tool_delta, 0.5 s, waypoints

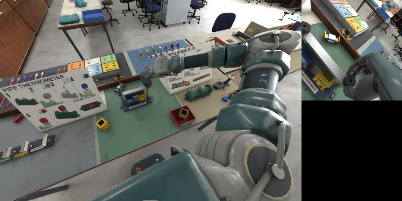R -24 484 428, 0 100 0, -64 0 77, 22, tips 15 29 124, 24 66 125, 6 66 126, -10 40 62, -21 39 56. Base. Head -24 57. Camera 651, 0 84 54, 100 0 0

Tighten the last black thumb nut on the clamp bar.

R500501501500500623485t501516495i499493498m499490496r500501495l500501496 B500500500
